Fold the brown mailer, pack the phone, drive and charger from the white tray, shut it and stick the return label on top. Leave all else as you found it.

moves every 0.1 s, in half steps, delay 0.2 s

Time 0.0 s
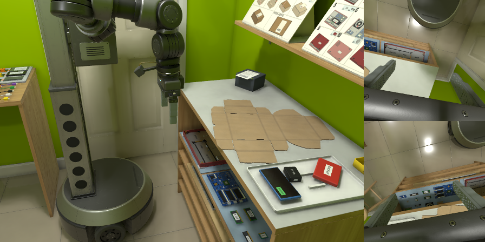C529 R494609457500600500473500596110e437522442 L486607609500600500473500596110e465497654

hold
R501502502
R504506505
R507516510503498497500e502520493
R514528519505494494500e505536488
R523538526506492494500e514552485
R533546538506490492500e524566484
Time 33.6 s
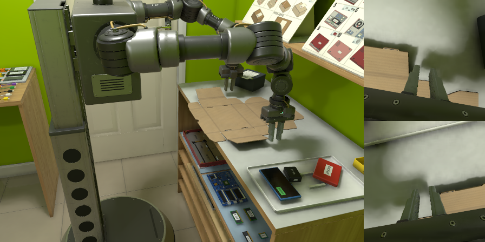C529 R591651487501599488404498471021e556553455 L565651593496599512598501518020e516555598

R499500504
L499498498
hold
R511498501500496500500 L500498513501494497500
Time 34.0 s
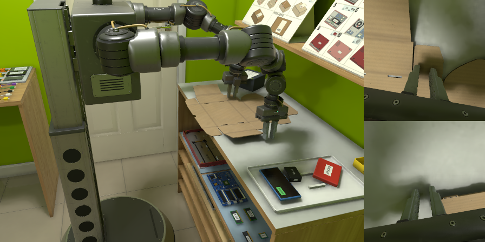C529 R589654493500599487405496469021e556555459 L566654587495599512599503515020e517557594

R530496501500492500500 L498496534501484496500
R535496518500490500500 L495494552501480496500
R522496550 L491496559
R499500578 L488500556500498500500
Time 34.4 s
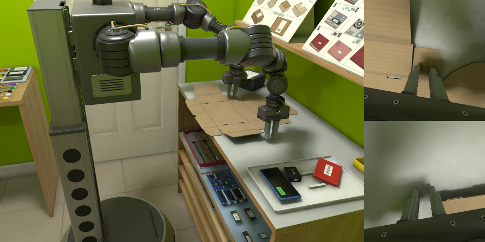C529 R593653493501599487406496465021e555556463 L566653591496599512598501522020e515556599

R479502588 L484504557499508504500
R475508573 L487508544499510504500
R484514543 L493516519
R493518517 L501518496
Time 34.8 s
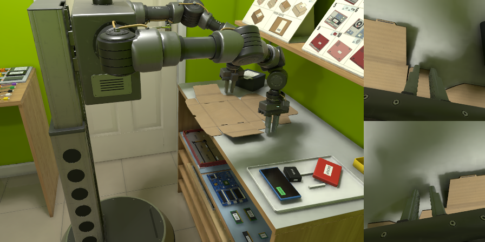C529 R592653507501599487407496464021e549560479 L564653603495599512598502522020e513557604

R497512511 L505512484
R497504499 L509502474
R499500475500502500500 L510498463500502500500
R499500456500504500500 L512500450498504501500
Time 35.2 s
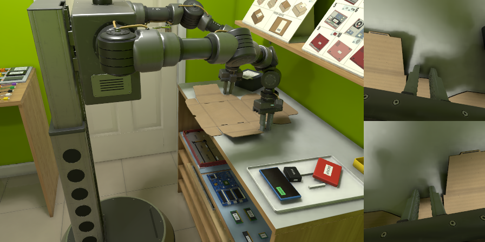C529 R591656512501599487407496464021e547563482 L564656602495599512598503520020e514559602

R500500448 L513498441498504501500
R502500445502502499500 L512498440500504500500
R500500446503504501500 L513500441500504500500e514498458
R499498458e517484453 L510500453497504499500e511494469
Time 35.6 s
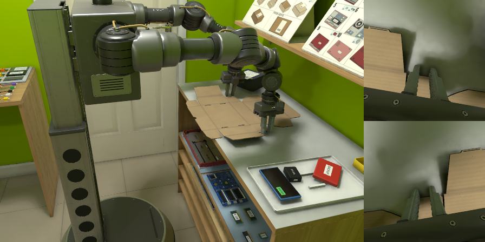C529 R591656503501599486406496466020e552560471 L566656594494599512598503519020e516559596

R500498479 L506500473e506494486
R501500496500500500500 Le503496495
R497502503 L501502496
L501500496
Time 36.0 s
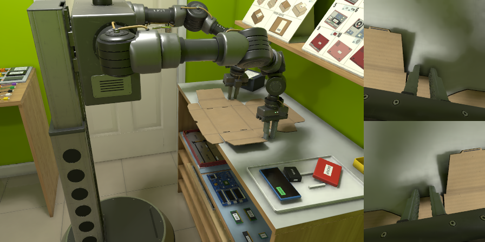C529 R591656496501599487406496467021e554557465 L567656587495599512598503517020e518558592

hold
hold
R499500504 L502500493
R498500507501498497500 L501500491499502498500
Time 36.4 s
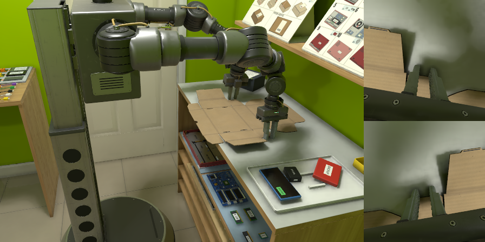C529 R591656496501599487405496467021e554557465 L567656587495599512598503517020e518559592

R497498505507498483500e511496455 L501498491503502482500e483492545
R498494507514500464500 L502492493505500461500e469492594
R496488508515516466500 L501488491505486463500
R494490506509532482500 L497490490502468479500
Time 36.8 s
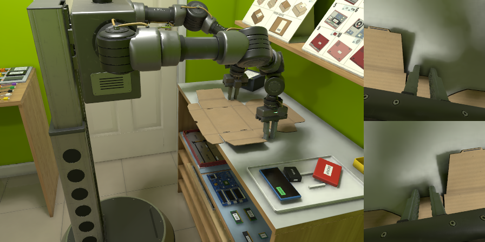C529 R591656496508599488406504467021e556556457 L567656587502599515598495517020e515557600

R494484508507528496500 L498484488496472493500
R494476514511512501500 L501476483489488497500
R491464526523494505500 L506466471477506495500
R487460540536484508500 L508462458465516490500
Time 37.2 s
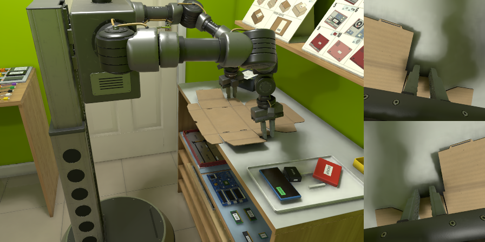C529 R590654496519598491403517483020e557555453 L567653587513598518593482532020e513557605

R483462560548480512500 L514464439452518488500e469484560
R480470576552482519500 L520470423445518490500
R478488589541486517500 L524488411456514495500
R481502588524494511500e499516523 L526502416474506498500
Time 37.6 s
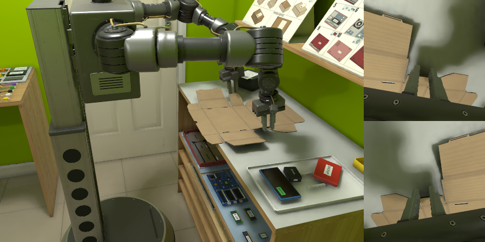C529 R588645503513598516404517477021e558553440 L568645579519598493595483527020e507554615

R480518584 L523518419
R482534569501500502500 L516536432498500501500
R485544547494500502500 L512544452504500505500
R492548528490500507500 L507548470505500511500
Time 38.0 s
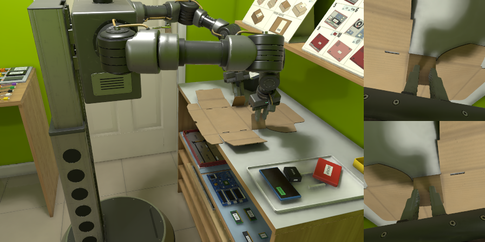C529 R584647520505595530404513476021e557558448 L573647563520595477596486525020e511559608

R498538513 L504538486
R499520504497502503500 L501520496501500504500
R500478500497502499500 L498478501502498499500
R499434496495502497500 L497434503504498501500e501448510
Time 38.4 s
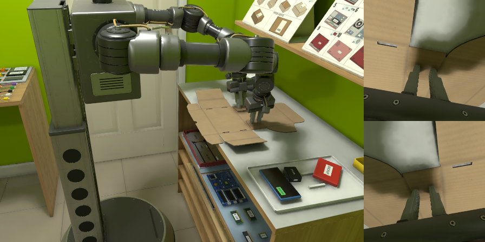C529 R583654525502597525404508475021e556561457 L574654558515597479596491525020e514563600

R479410486494500494500 L474410504508498500500e492424528
R442422470492500494500 L435422499511500501500
R408450453490500495500 L395452493511500501500
R390478442489502497500e503472457 L375478495511498503500
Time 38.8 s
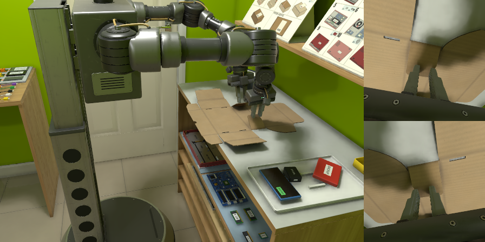C529 R580642523504598522404510475021e557551453 L571642558515597483596490525020e513551605

R386496425487502500500e502476453 L365494511513498507500
R394498410486502502500e502484451 L364498526511500507500
R399498398486502502500e500490452 L363498537511500507500
R403500396486500502500e498490461 L364500542511500509500
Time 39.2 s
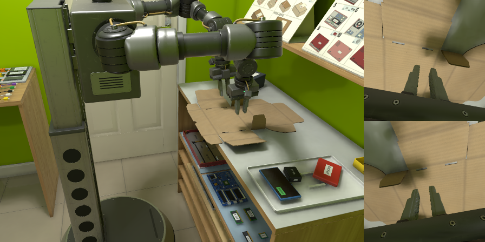C529 R556638508507599513404510476021e557546443 L543638560513599492596490525020e507548615

R423524394478494505500e500496479 L383522554517504515500e483488520
R453552397467490508500e501510502 L410552568524510524500e503506501
R483576419468488510500e502536520 L446576561522512524500e512536484
R499584450473490508500 L474586544517510522500e517550482
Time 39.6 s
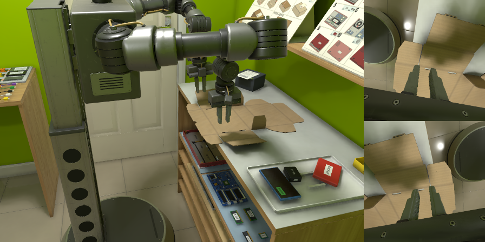C529 R541640490505600502404506473021e557546438 L522640568506600501597493523020e503546620

R504562478485494505500 L492562521510506512500e515540483
R501528491 L496528508
hold
hold
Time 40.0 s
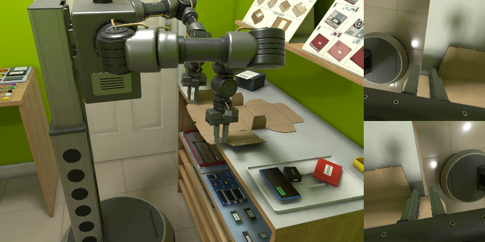C529 R541654481501599487406496467021e558553442 L517654576495599511599503517020e506554617

hold
R496510501 L499510496
R489518504 L493516492
R487514511 L494514487
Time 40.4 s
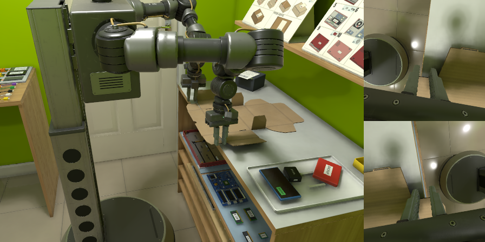C529 R541654481501599487406496467021e557554442 L516654576495599512599503516020e506554617

R492506515 L501504483
R498500513 L505500488
R503500510503500497500 L506500492501500496500
R505496509510500478500 L508496493503500476500
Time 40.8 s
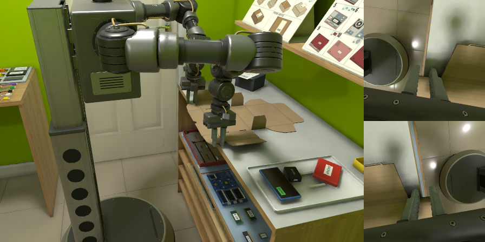C529 R539656483501599486406496467020e557556445 L516656574495599512599503517020e507556615

R502492508515502462500 L508492493506498458500
R496490508513518469500e498480540 L501490491504482465500e514480477
R492488509508532485500e495468539 L497490490499468484500e518472471
R495480512508526498500 L501480489494474495500e507466487
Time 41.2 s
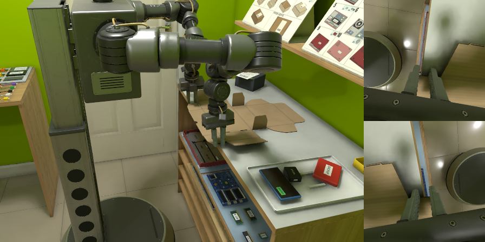C529 R540655483517598491406514469021e557555449 L517655574512598516597485519020e508555613

R495472518513508502500 L505470482487492498500
R493464532527492506500 L509464470475508493500
R489462545539484511500e504502398 L512464457461516489500e443508587
R484466564549482516500e500522379 L518466438450518488500e428526598
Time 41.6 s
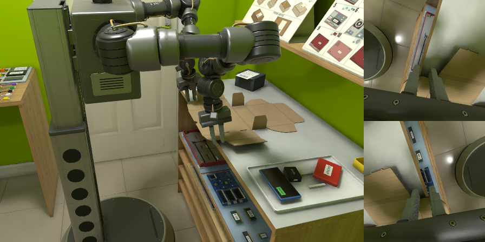C529 R539651484519598494403517482020e557549447 L516651573513598515593483531020e507549615

R485474580553484517500e494534389 L528474422445516490500e434536584
R488490583538490513500 L531490419460510494500e476532531
R483502585521496508500 L526502416478504496500e519526481
R478520578508498504500 L519522421e544526446
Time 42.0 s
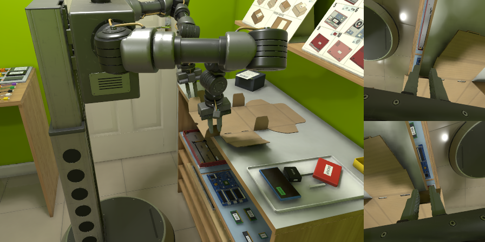C529 R536645495508597525404514476021e557553429 L519645561519597482596486525020e497554629

R480538565499500503500 L514538437501500502500e547534441
R489546545493500504500 L512546457504500507500e538532448
R493548525492502507500 L507546475504500511500
R497532509494502506500 L503534489
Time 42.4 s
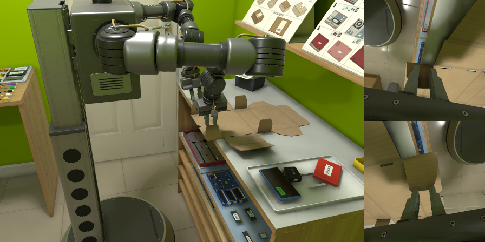C529 R533650510505596528404512475021e557559443 L523650547519596478596487525020e505560618

L499512496
R499472498499500498500 L498474501502500499500
R501438496497500497500 L497438505504500499500
R503416495496500495500 L499416504506500498500
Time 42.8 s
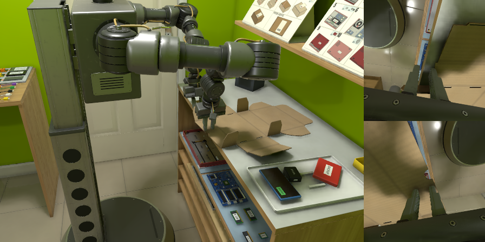C529 R532655512502597524403508476021e557561446 L524655545514597479596491525020e507562615

R498418494496494493493 L504416505506498500523
R487446492493468483500 L537442499501500504500e505446488
R476480489487440473488 L577472493494500508540e504476492
R471500488485424465500 L601494487489500512500e510500484
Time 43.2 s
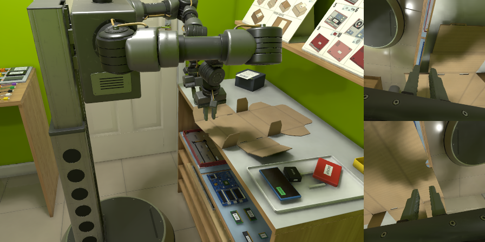C529 R532639511506597523405512472021e557547448 L525639546515597482596490525033e508548614

R472504490484420461479 L600504483488500510521
R468506491484418461500e477486593 L583526465487500506500
R465512494486418461500e464476612 L564548449488500502505
R465524501486420462500e457492618 L545568438487500498500
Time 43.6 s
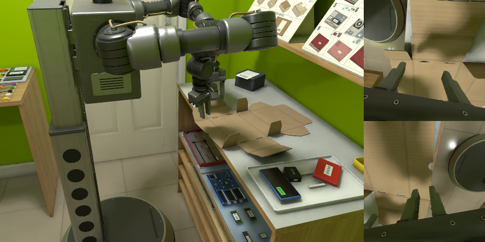C529 R526639509519596519436526428014e554544464 L543638543508597476597498525075e511551609

R463534508484420463500e448516623 L535572439488500495500
R462546514484420463500e433536634 L521552460
R463550516487424464500e424546631 L507524483
R474532512490450476500
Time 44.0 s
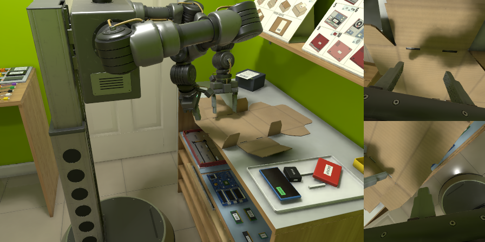C529 R519644509532592523493527404000e544545489 L552651531508594468597500525080e515562600

L496500499
R500502500
hold
hold
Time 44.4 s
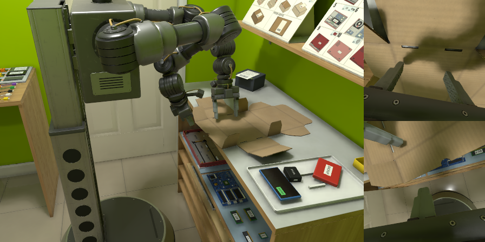C529 R515650511537589528525520405000e537550499 L552652530509594467597500525080e515562599

hold
hold
R497498499 L498500501
R499500498
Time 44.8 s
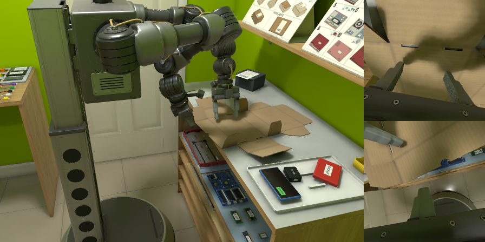C529 R515650511537589528524520405000e537550499 L553652530509594468597500525080e515562599

hold
R500500500
hold
hold
R513498473503496503516 L497474503500500500497
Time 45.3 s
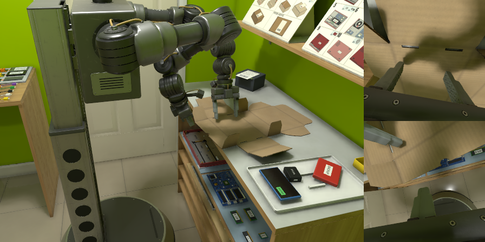C529 R515650511537589528524520405000e537550500 L552652530509594468597500525080e515562600

R528498447506490506500e578510388 L494448508
R537498430507488508530e603522319 L493432511502500499500
R535500432507490508500e594534278 L484450522506500500478
R533498437507490508500e570548243 L471468541510500499500
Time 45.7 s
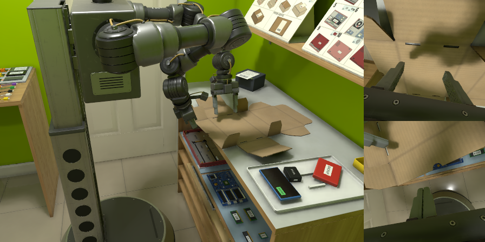C529 R519650503532589532528524407015e549552481 L551644532509594468597499526077e514557602

R532498442507490508500e535560225 L460482559514500498500
R533498437507490508500e495560223 L454486567514500498477
R537494430507488508500e457546228 L450482574516500497500
R542494420509486510500e421530242 L446484582518500497479
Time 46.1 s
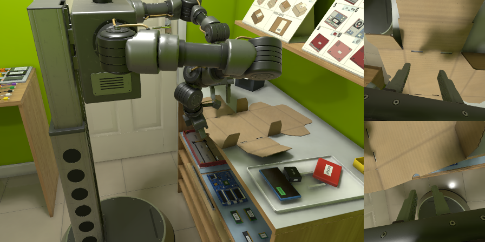C529 R527649489524589538532530410030e557562430 L543638544511597477597495526034e510550609

R550496419509484510500 L435488587522500497500
R558498425509486510500 L422494598527500498500
R566498456508490506500 L413498603529498499500e471468534
R568502497 L406510601532496502500e481474521
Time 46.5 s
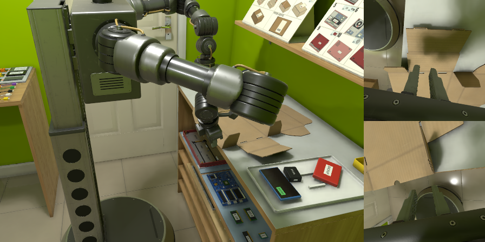C529 R536649475515588545538536415030e540565387 L532636559514599490596489524020e504544619

R569502525501498502500 L427510575526496502500
R568502535500498500470 L462508539515500502500
R550500524500500500500
R524500511
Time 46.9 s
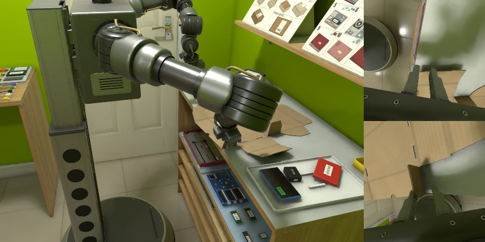C529 R549649477512588547539539417026e540564387 L518637574514599506596485524020e501541623

hold
hold
R490500514500504500500
R475500533500508500500
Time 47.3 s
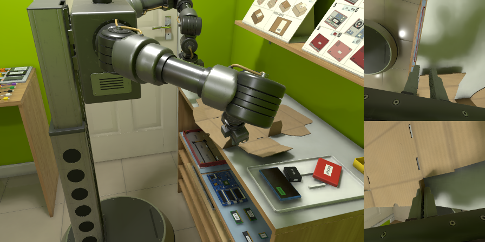C529 R552649478512588547539539417002e542564388 L518638574513599507596486524020e501541622

R464498547500512500500
R457498551500514500500e532504563
R458498553500514500500
R460500552500512500500
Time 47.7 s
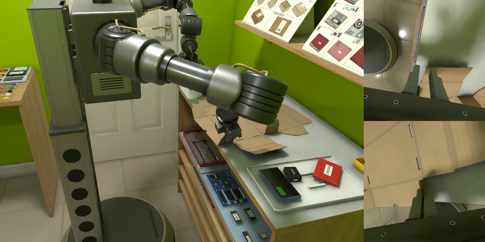C529 R547649486516588545532539414002e546565397 L518638574513599507596486524020e501541622

R462500552500512500500 L498526501504498499500
R460500552500512500500 L498568501507498496500
R470500539500510500500 L500574500507498496500
R486500521 L500544500
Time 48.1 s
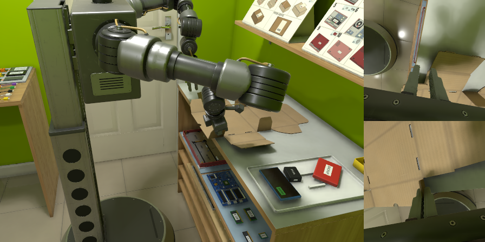C529 R539649496521588544524539411002e553566414 L518643574514599509596484524020e503546620

L500510500501500497500
hold
hold
hold
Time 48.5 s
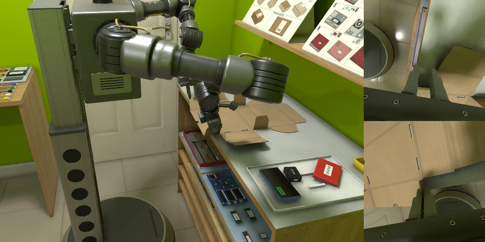C529 R537649499522588543522539410002e554566419 L518649574516598511595482524020e505551619

hold
L502500499
R500500500 L502500499
hold
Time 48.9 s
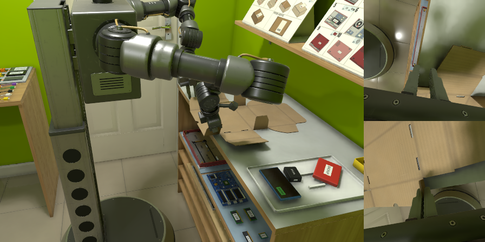C529 R537649499522588543522539410002e554566419 L518649574516598511595482524020e505551619

hold
L507496481489502497500
L513490462475504495500
L517480447460508492500
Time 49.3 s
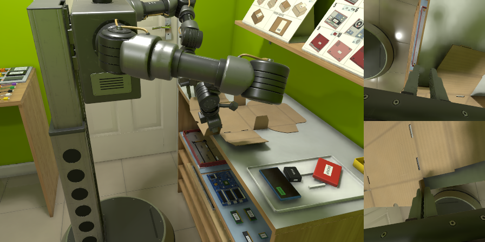C529 R537649499522588543522539410002e554566419 L518649573516598509595482524020e504551619

L516472436451510492500e442518570
L518480425458508494500e473518534
R501500502 L522496416474504498500
L522520416
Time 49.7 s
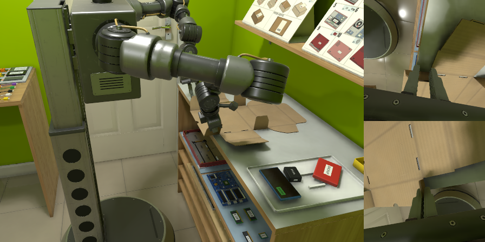C529 R537649499522588543522538410002e554566419 L522644561520596481596485524020e496554630

L519536427499500503500
L512550450503498510500
L506550473505498515500
L503536489502500514500
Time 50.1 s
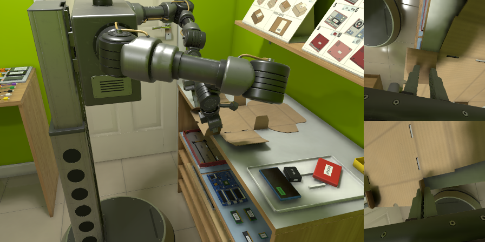C529 R537649499522588543522539410002e555566419 L526652546516596478596489524020e505560619

L499514498500500508500
L498470501502500499500
L503428501505500496516
L528414495e508424491
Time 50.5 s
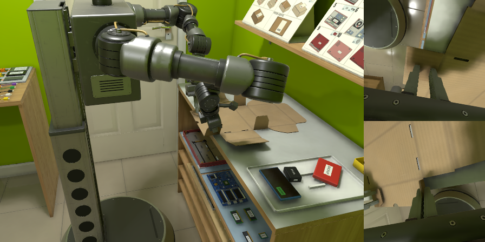C529 R537649499522588543522538410002e555566419 L525653546511597479597494524020e507561615

L555434489500500500540e512440477
L588466479495500506535
R500502500500500500534 L606498469490500509536
L603524449484500509500
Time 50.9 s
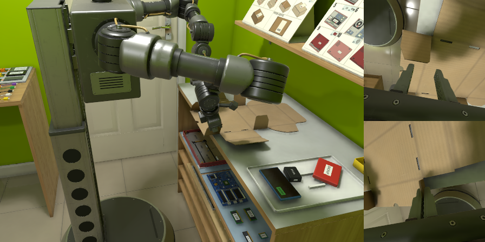C529 R537649499522587543522539410002e554566419 L535639543511597480597494524056e509550611

L585544436480500504510
L555562443485500498500
L530570461491500497500
L509560481
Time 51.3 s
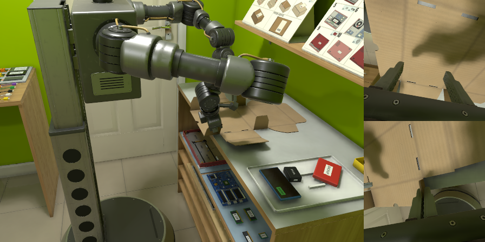C529 R537649499522588543522539410006e554566419 L553647533507595469597501524080e514559601

R499498504498500501500 L503542495e498526494
R498486515488498502500 L500528500e497514499
R497472530478498503500 L498522501e501512496
R496470547475498506500 L498524501e499514496
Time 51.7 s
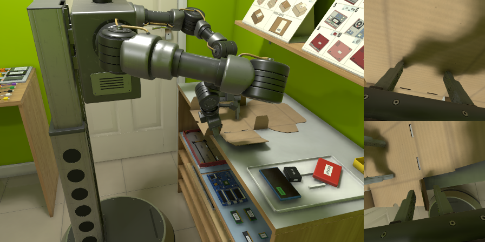C529 R537648500521589541522536410036e555564423 L554655530508594467597500524080e515565598

R496480562477498507500 Le498514501
R494502569487496511500 L496524501500500500500
R491526570493496513500
R493544557497498509500
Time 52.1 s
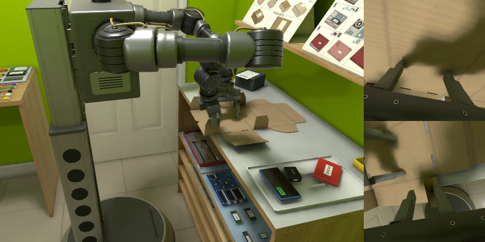C529 R535644511516595528523524406036e557553446 L554655530508594467597500524080e515565598

R494550542e495534544
R497540524501500502500e496528522
hold
R503474501503500497500
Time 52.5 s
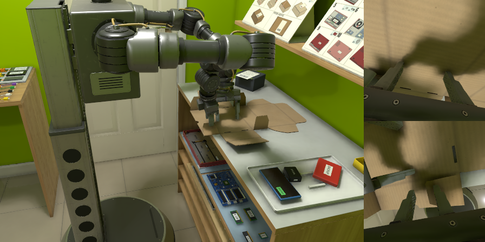C529 R534652520512596527523523405036e556559455 L554655530508594466597500524080e515565599

R499436498504502492493
R487418492502504487500
R470430484501504483475
R447478472500504479500e472452597
